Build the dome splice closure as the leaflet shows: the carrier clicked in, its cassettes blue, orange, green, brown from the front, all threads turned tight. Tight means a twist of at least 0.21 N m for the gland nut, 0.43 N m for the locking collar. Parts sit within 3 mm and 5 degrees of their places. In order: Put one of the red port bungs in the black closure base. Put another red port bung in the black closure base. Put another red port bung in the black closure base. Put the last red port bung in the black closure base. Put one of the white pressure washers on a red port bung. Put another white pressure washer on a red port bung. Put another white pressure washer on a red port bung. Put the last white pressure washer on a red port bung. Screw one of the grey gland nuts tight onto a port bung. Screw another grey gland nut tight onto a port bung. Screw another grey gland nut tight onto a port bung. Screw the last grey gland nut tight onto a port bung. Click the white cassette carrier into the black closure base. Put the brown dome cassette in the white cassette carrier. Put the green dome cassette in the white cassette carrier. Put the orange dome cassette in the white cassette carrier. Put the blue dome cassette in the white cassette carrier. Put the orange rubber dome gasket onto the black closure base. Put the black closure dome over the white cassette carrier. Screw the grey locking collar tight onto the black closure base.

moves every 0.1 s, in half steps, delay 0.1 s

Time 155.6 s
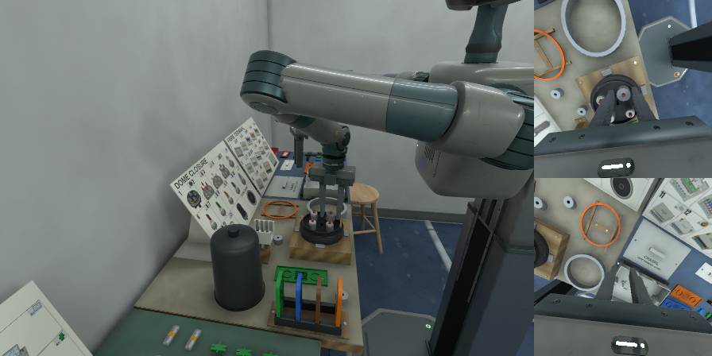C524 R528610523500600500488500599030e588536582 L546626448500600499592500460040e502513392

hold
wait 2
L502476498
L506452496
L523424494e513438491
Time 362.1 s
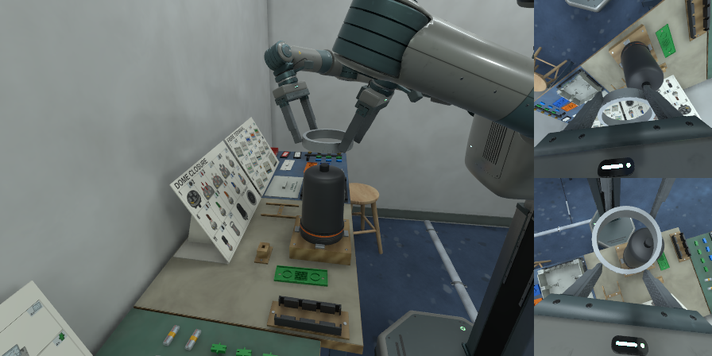C524 R530566470532592476438501422095e578515538 L557566448468592525438500421095e540495361

R496558397494512496500 L454552414506514504500e496572369
R504586422494512496500 L462580441506514504500e494584401
R512608453492512495500 L472602472506514504500
R518620475492512497500 L478612494506514506500
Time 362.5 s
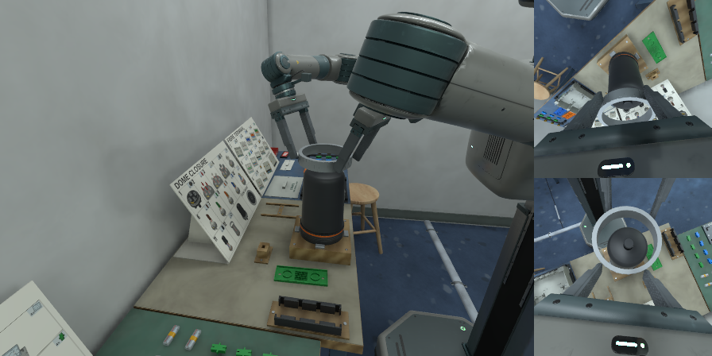C524 R526575456530592474431502428096e572518529 L552576432471592528432500427095e540504338

R521624486e499594516 L485616507
R521626486e497594510 L489618511506506504500
R519626483 L489618511
R517626481 L489620511e492606503
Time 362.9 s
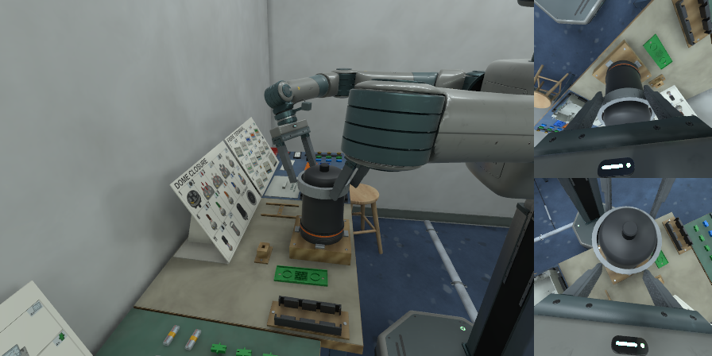C524 R527595456528591471427501431096e572530532 L551596431472592529428500431095e537520334

R517618481494498498500e497562492 L489614513e496600502
R517608483e497568490 L491602513e500588500
R517588483 L489580515e502576502
R517568483 L491558515e502558498
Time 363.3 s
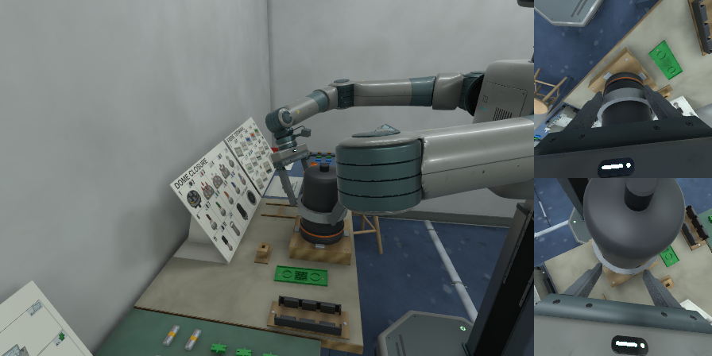C524 R527615456528591471427501432096e572540532 L551616430472592529428500431095e536536335

R517540483 L489532515e502538496
L489512513e502518496
hold
hold
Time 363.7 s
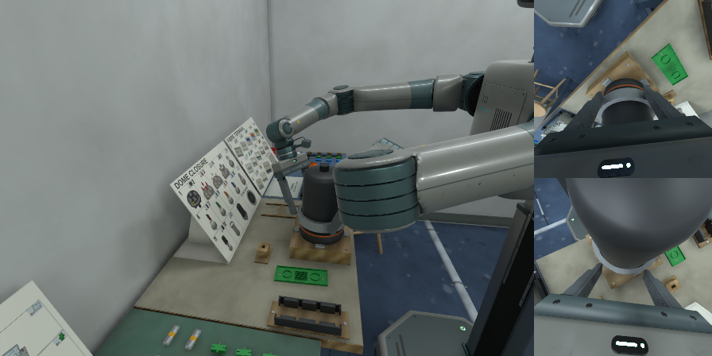C524 R527621456528592471427500432096e572546531 L551622430472592529428500431096e536543336

hold
R515510483 L489500515
R515516485 L489506515
R517520483 L489508515
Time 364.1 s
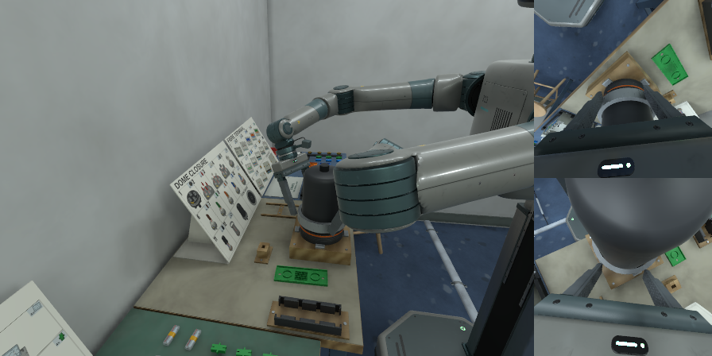C524 R527622456528592471427500431096e572546531 L551623430472592529428500431096e536543336

R517516483 L489508515
R515510483 L487502515
R513506485 L485498515
R513502483 L485496513
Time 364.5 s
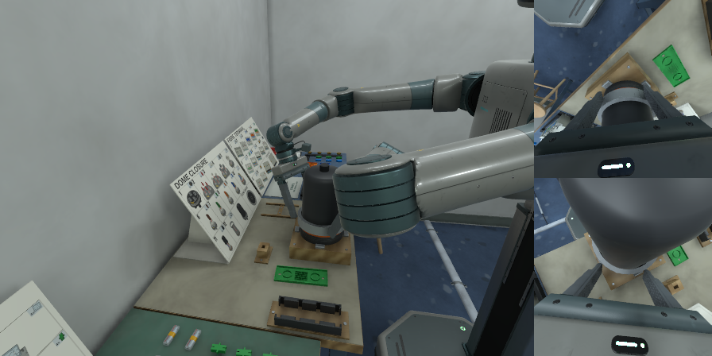C524 R527624456528592471427500431096e572548531 L551625430472592529428500431096e537545336

R515502481
L489496511
R519502481 L491494513
hold
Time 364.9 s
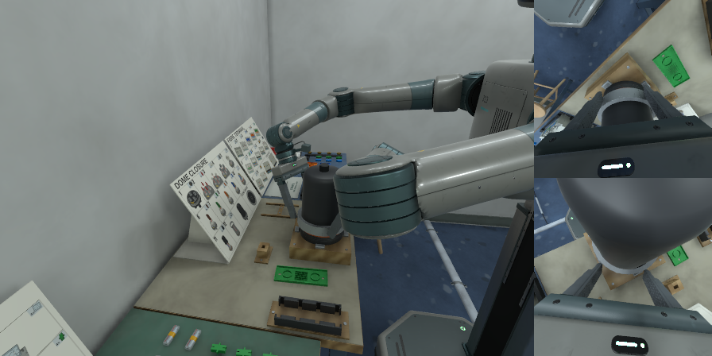C524 R527625456528592471427500431096e572548530 L551625430472592529428500431096e537545336

R519500485 L491494515
L491494517
R517500487
L487494517
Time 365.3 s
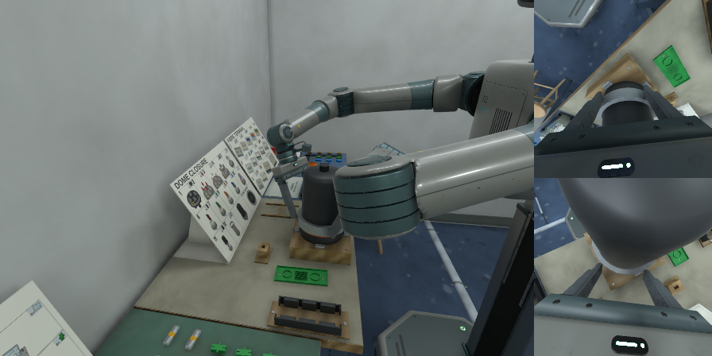C524 R527625456528592471427500431096e572548531 L551625430472592529428500431096e537545336

R513502487
R513502485 L485494515
R513502483
R515504483 L487498513
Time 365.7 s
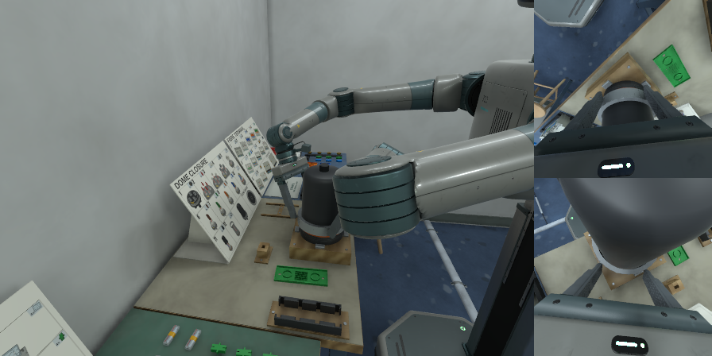C524 R527625456528592471427500431096e572548531 L551625431472592529428500431096e537545336

R517506481 L489500513
hold
hold
hold
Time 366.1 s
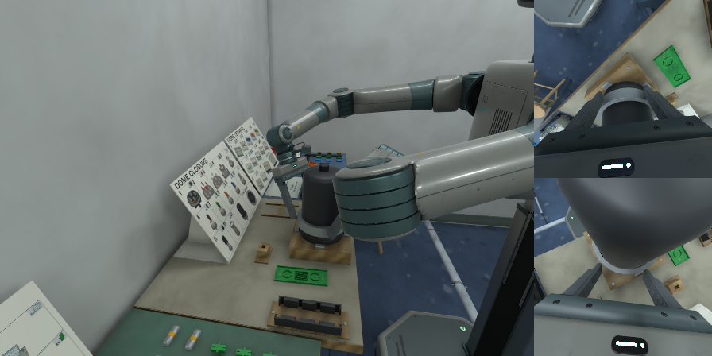C524 R527626456528592471427500431096e572548530 L551626430472592529428500431096e537546336

R517506483 L489498515
R517510483 L489502515
R517514483 L489508515
R517514483 L489508515
R515514483 L489508513
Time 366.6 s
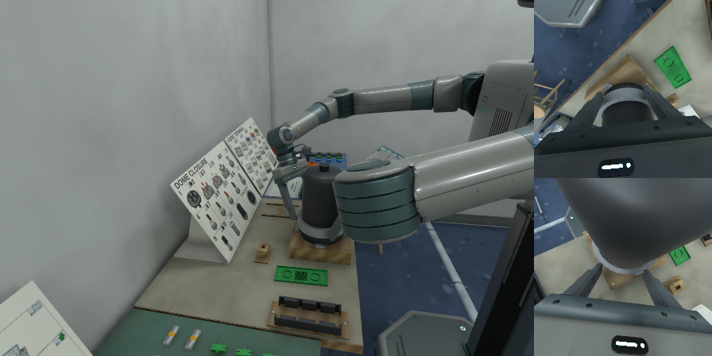C524 R527627456528592471427500431096e572549530 L551627430472592529428500431096e537547336

R517516483 L489510513
hold
hold
hold
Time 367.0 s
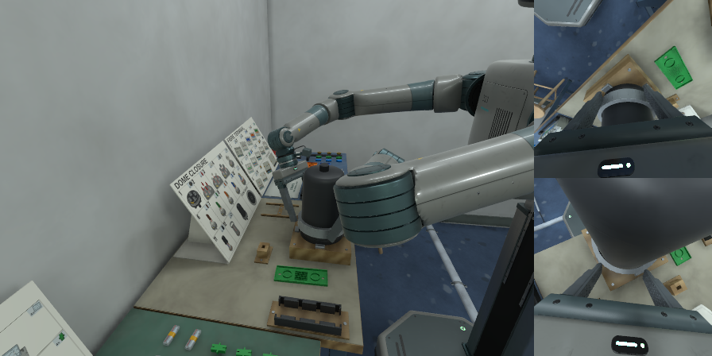C524 R527629456527592470427499431096e572550531 L551629431472591529428500431096e537549335

L489502513
hold
hold
hold
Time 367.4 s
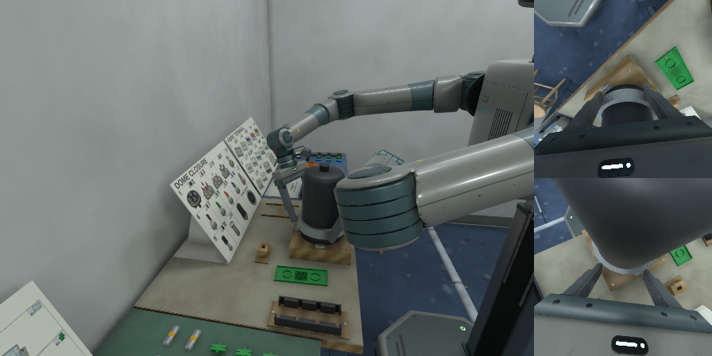C524 R527629456528591471428500431096e572550530 L551629430473591530428501431096e537549335

R527504490494522496500 L477496506504524506500e504480470
R536506499494546498500 L468498498504548504500e512460447
R550504504494570498500 L456496495506572504500e518436429
R556502502494578498500 L452494494506582504500e517426437
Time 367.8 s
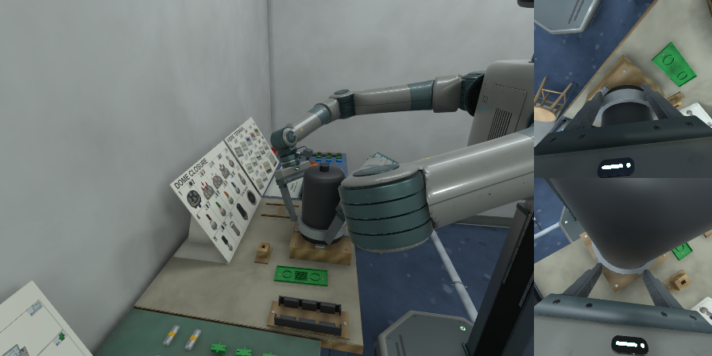C524 R529629458523592467418500443096e574551534 L549630429478592533418501443096e538546331

R556500498494580498500e542508557 L452494500506582504500e511428463
R553500492492574497500e557498569 L453494506508576505500e507432487
R549500486492570497500 L457492513508572505500e499448508
R546500481492566499500 L461494517508568505500e492462519
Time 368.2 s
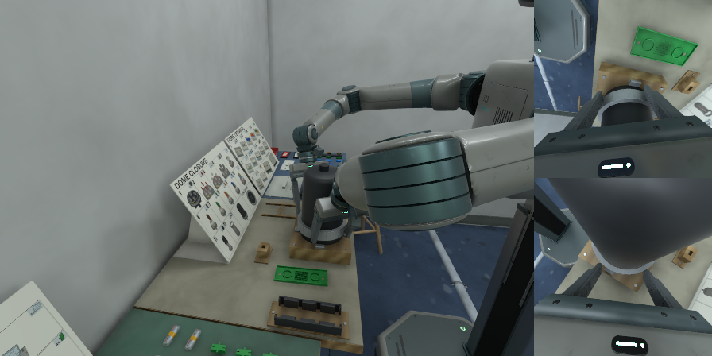C524 R536629461505592461401500486096e585549549 L541630426496592540401502485096e540533322

R544500479492564499500 L462492519508566503500
R540498475494562500500 L464494523508564503500
R540498471494564500500 L466494527508566503500
R539498469494568500500 L467494532508570503500
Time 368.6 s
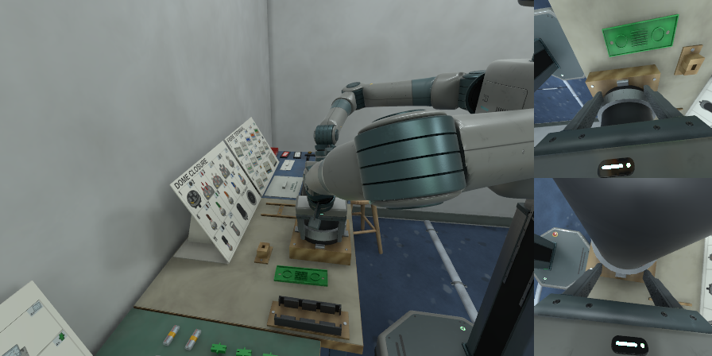C524 R543630460489592461403499524096e592547557 L535630426512591539403503524096e540528325

R539500463494572500500 L469494538508574503500
R537500459494576502500 L471494542508578503500
R534500454494580502500 L474494546508582501500
R530500450494584502500 L478494552508588501500
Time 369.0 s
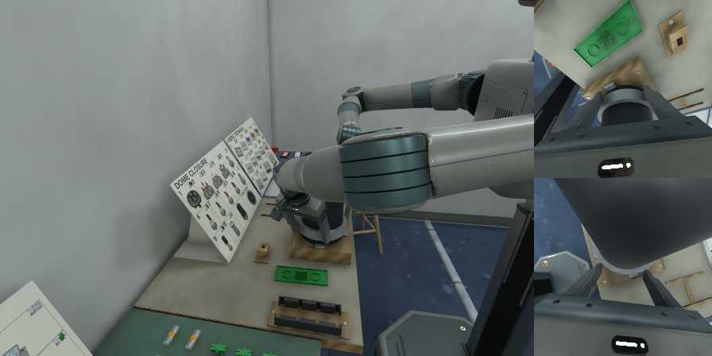C524 R550630457473592470423498564096e594552557 L528630429528591530422503563096e537535333

R524500446494588502500e448578420 L484496555506590498500
R518498443494590504500e438576399 L490496557506592498500e485530643
R508498442494590504500e435572381 L497496560506594498500
R502498442494590504500e438568367 L506496559506594496500
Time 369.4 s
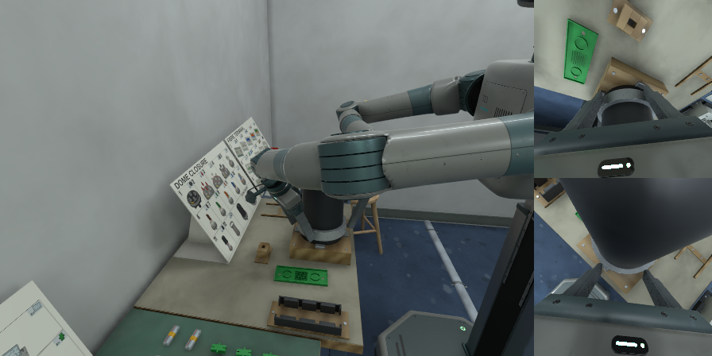C524 R555630450461591488466498594095e585564545 L522630437540591513464502593095e533541353

R496498446496584504500e440542371 L512496555504588496500
R490498451496576504500e443510383 L518498548502580496500
R489498467498552504500e458488421 L519498534502556496500
R487496481498528504500e479488462
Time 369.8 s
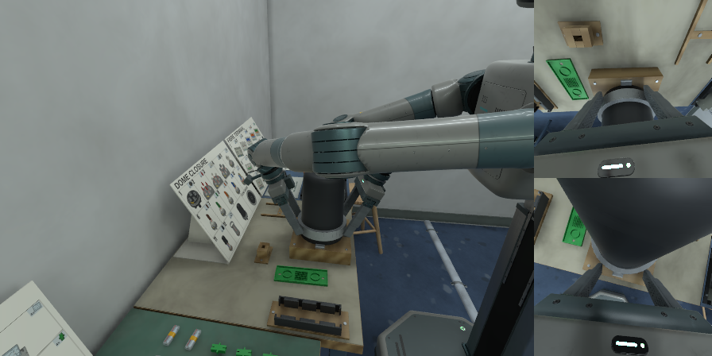C524 R556630441459591507514499599095e574573522 L521630445541591493513501599095e534543377

Re495490492
R490496499
hold
hold
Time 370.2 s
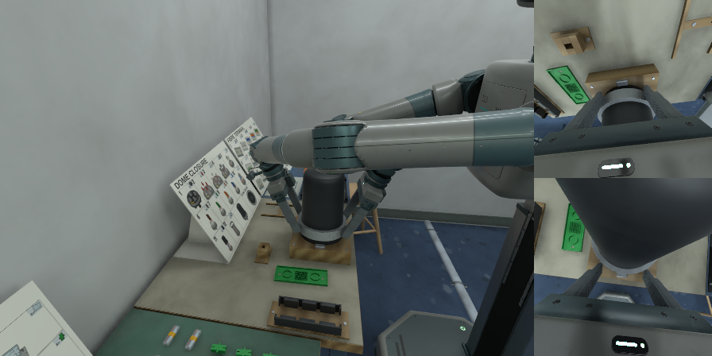C524 R556630440460591509522499598095e571571516 L521630447540591490521501598095e535543382

R492496501500500506533e498488506 L516498501500502494533
R492494501500496506500e493472510 L516498499500498494500
R499492512500476504500e497448538 L513496489500478496500
R502488524500452502500e512436575 L502492472500452498500
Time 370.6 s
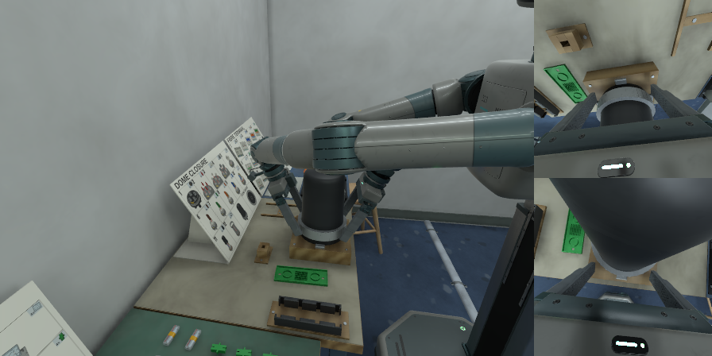C524 R555630440458590508519500598128e570567518 L523630446542590491519501598128e535543381

R501492538500428500500e537438617 L501492460500428500500
R498496546500414500500e563452639 L506494452502414498500
R494498548500406500500e577448646 L512496451502408500500
R488496547498404500500e582440635 L518496451502406498500
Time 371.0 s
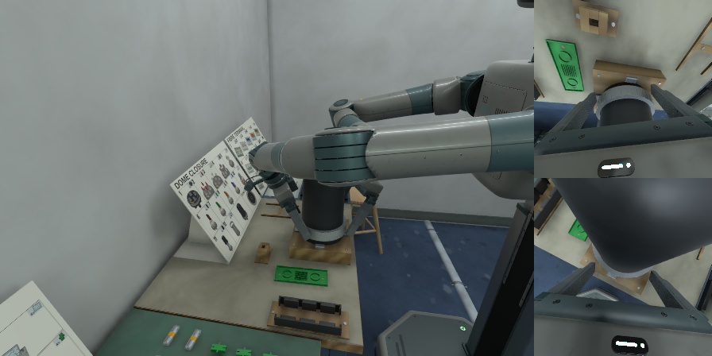C524 R554629447459590489474499597128e578558538 L524629439541590511474501597128e533541360

R481496545498404500500e574424612 L526496454500406498500
R475498542498406498500 L531498456500406498500
R469498536500412500500 L535498465500410500500
R468496530498418500500 L536496471502416500500
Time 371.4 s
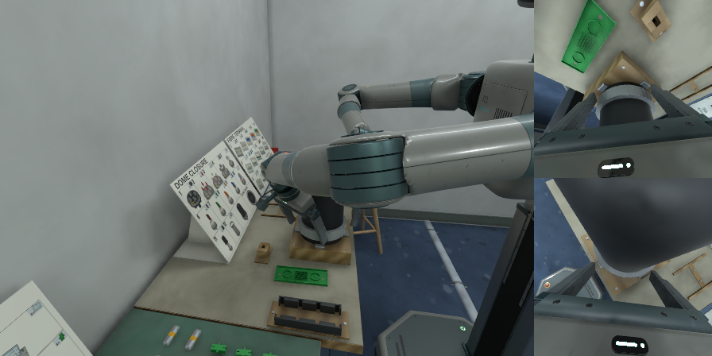C524 R550629454471591469427500569128e589545554 L528629432529591530428500569128e536537338

R466496521498424502500 L536496477502422498500
R465494517498426500500 L536496481502428498500e518458445
R465496513500430500500 L537498485500430498500
R465496509500432500500 L539498489500434498500e510468477
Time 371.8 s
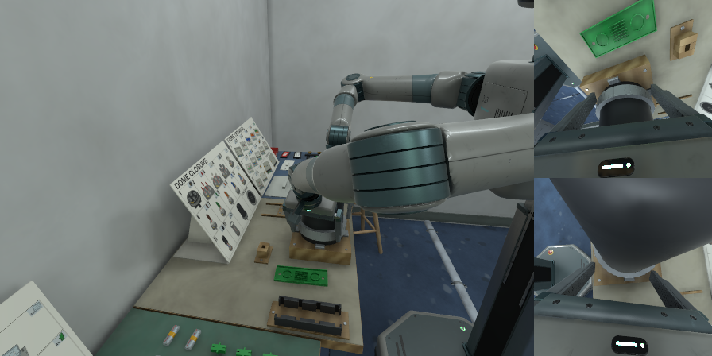C524 R545629457485590460407501536128e591539556 L533629429516590540407500537128e538532328

R467498506500434502500 L539498493500434498500e510502473
R468498502500436502500 L538498497500436498500e508528473
R468500496500434502500 L540500501500434500500
R466496493500430500500e474522468 L538498505500432500500e503562490
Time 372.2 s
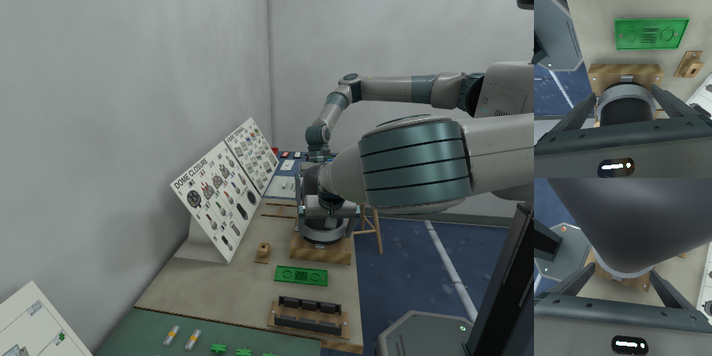C524 R539629459500590457400500499128e587538553 L539629428500590543400501500128e540529324

R465498489500424500500e445526430 L541498511500424500500e498584504
R461498485500416500500 L543498515502416500500e494596530
R462500479500416500500 L540498521502416500500e486586555
R468498477500422500500 L534498523502422502500e482574577
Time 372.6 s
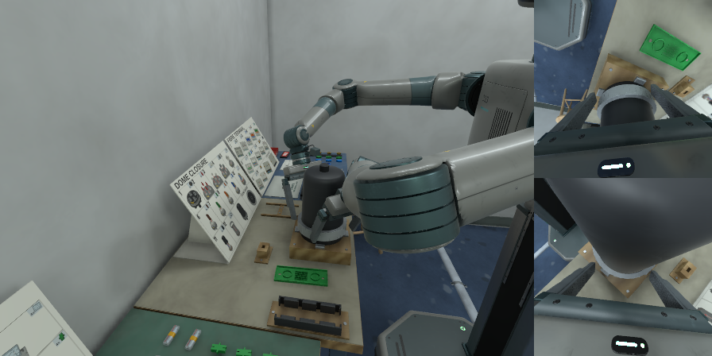C524 R533629457519590461410500456128e579542543 L546629429482591538410500457128e540541324

R479498482500444502500 L525496520502444502500e485548567
R491498489500470502467 L515496511502468502467
hold
hold
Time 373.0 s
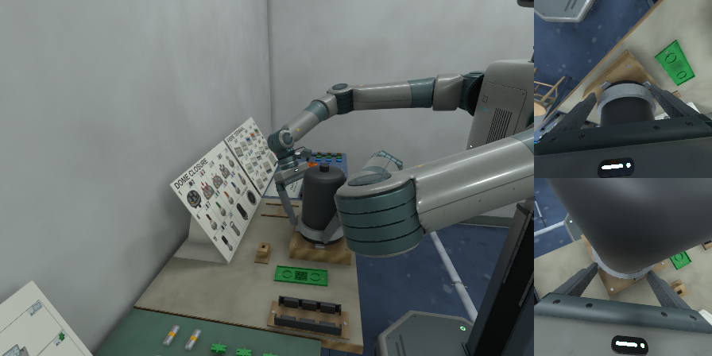C524 R527629456529591469427500432101e571544530 L550629431471590531428500431111e538551334

hold
L491496511502502502500
R523500490498516498500 L483498507502518502500
R532500498496538496500 L474498500502540502494
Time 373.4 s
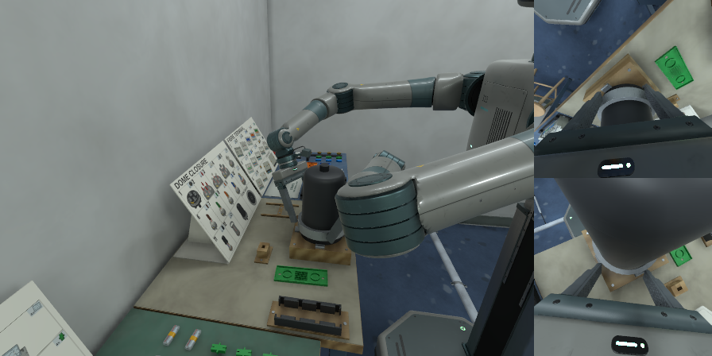C524 R527629456528591470427500431098e571544530 L551629430472591530428500431099e538551334

R544502503496564496500 L462500493504566502500e517448433
R552502504494578496500 L456500493504578502500e517436433
R554502500494582498500 L454500498506582500500e514434449
R553502494494578498500 L456500503506578500500e506436474
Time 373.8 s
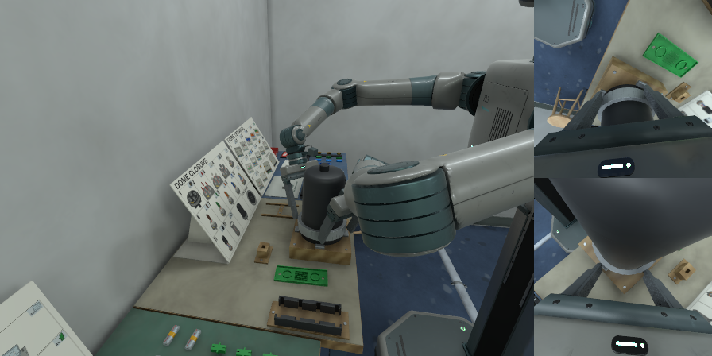C524 R533629460513592463406500466098e580541544 L544629427487592538406500467097e541540322

R547502490492570497500e531494539 L459500509508570501507e500448496
R543500483492564497500 L465498513508562501500
R538500481492558499500 L469498518508554501500
R536500479492554499500 L472498520506552500500
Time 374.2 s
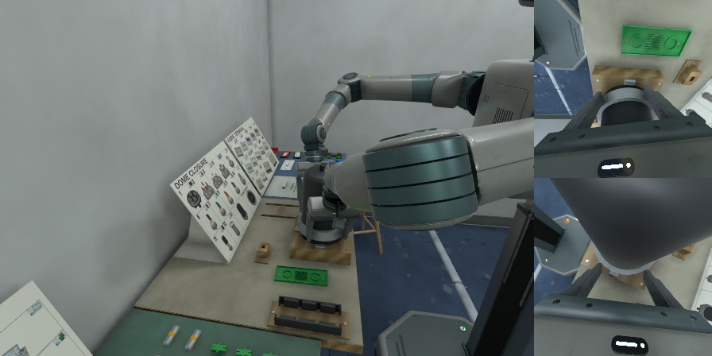C524 R540629461498592460400499504097e587536553 L538630426503591541400501505097e541531322

R534500477494554500500e511488513 L474498522506552500500
R534500475494556500500 L474498524506554500500
R534500471494560500500 L474498528506558500500
R533500468494562500500 L474500530506560500500
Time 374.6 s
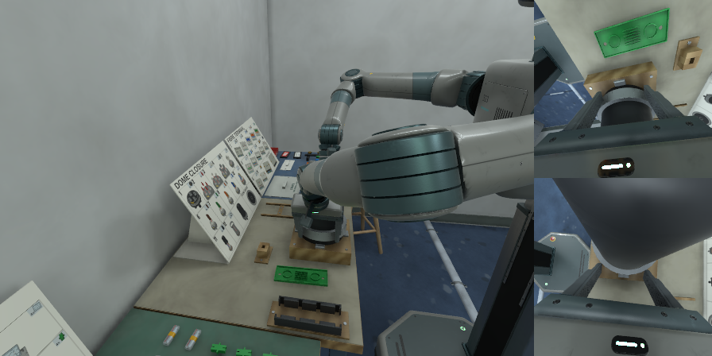C524 R544629460487592462405499531097e589534555 L533630427515591538405502532097e540532325

R533500464494566500500 L475498534506566500500
R531500460494572502500 L477500538506570500500
R530500454494578502500e473572464 L479500544506578500500
R526500450494584502500e458578445 L480500549506584498500
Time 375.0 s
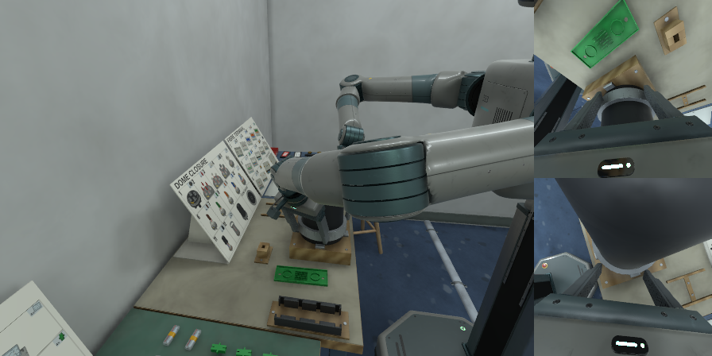C524 R550629456472592471425498566097e589540555 L527630430529591530425502566097e537538334

R520500445492586501500e446578420 L486500553506586498500
R514500443492588503500e439578403 L492500556506588498500
R508500442494590504500e435572387 L500500556504590498500
R502500442494590504500 L506500557504590496500
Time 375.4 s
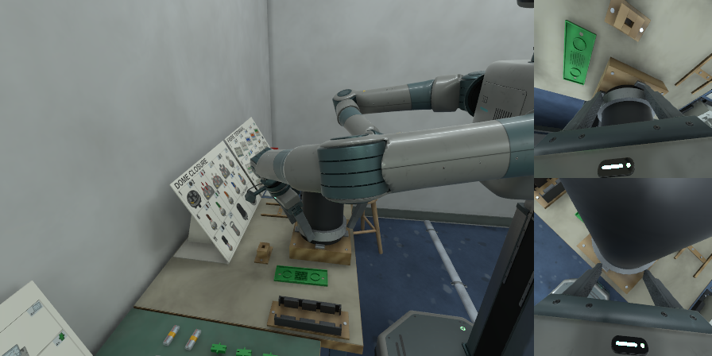C524 R555630449461591488466498594096e581552543 L522630437540591513466502594097e533542353

R496500446496584504500 L512500553504586496500
R490500453496576504500 L517500545502576494500
R489498467496552504500 L520500532502554496500
R489498483496528506500
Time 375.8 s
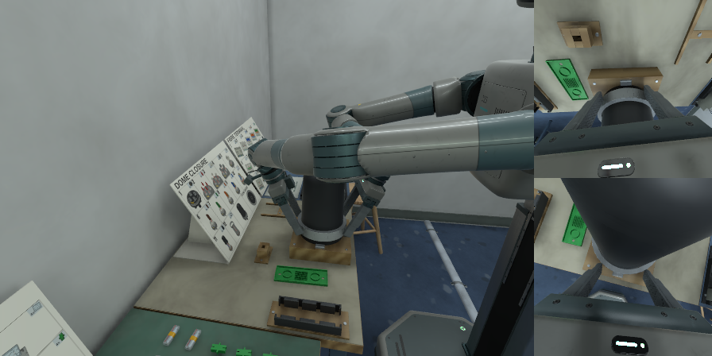C524 R556630441460591507514498599096e571563521 L521630445541591493514501599097e534544376

R490498493
L516500501
L516500499500502494500
hold
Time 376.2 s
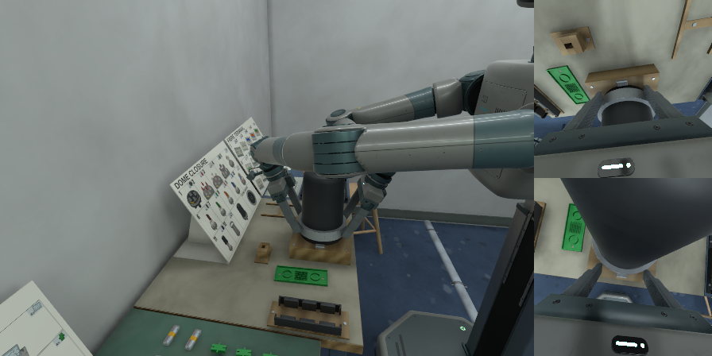C524 R556630440460591510521498598096e569566516 L522630447540591490521501598097e535545381

hold
R492498499498502504532 L516500499500502494532
hold
hold
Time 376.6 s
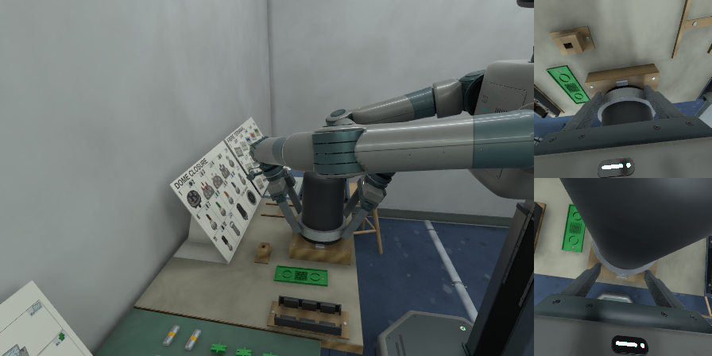C524 R555630440459591510522499598117e569566516 L523630447541590490522501598115e535545382

hold
R502498504498490502500 L500496496502492500500
R503494516498470500500e514472553 L499494484502470500500
R504492528500446500500e527454590 L498492470500446500500e486490419
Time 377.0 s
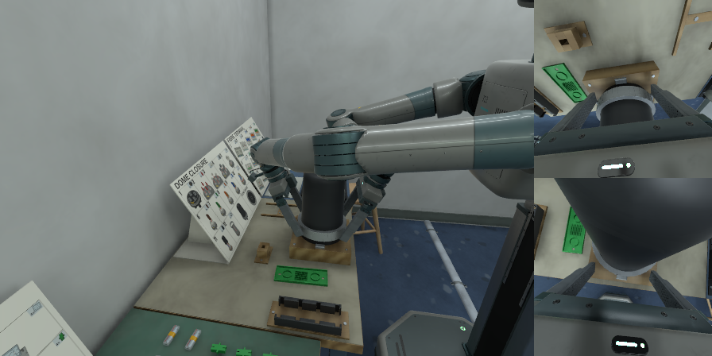C524 R555630440458590508519500598128e570566516 L523630446542590491520501598128e535546382

R501492540500424500500e545440622 L501492458500424500500e487488387
R496496546500412500500e562436637 L508494452500412500500e492486365
R492498550500406500500e573430640 L514498451500406500500e499488352
R486498547498406500500e575426626 L520498451502406500500e511486352
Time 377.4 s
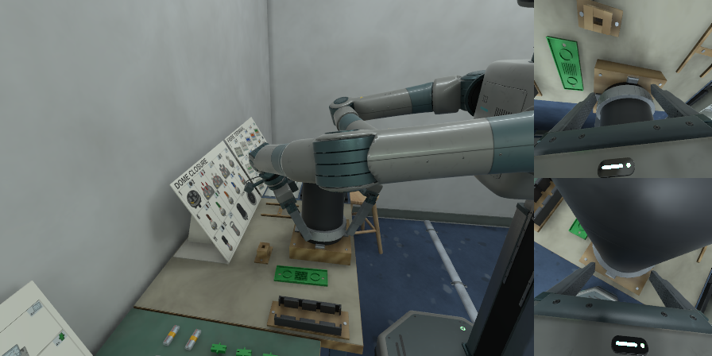C524 R554629448459591488470499595128e578555539 L524629439541591512471501596128e533542358

R479498542498406500500e568422604 L525498456502406498500e517482361
R473496538498408500500e554422574 L531496460502408498500
R469496532498414500500e536422549 L535496467502414498500
R468496528498420500500 L536498471500420498500
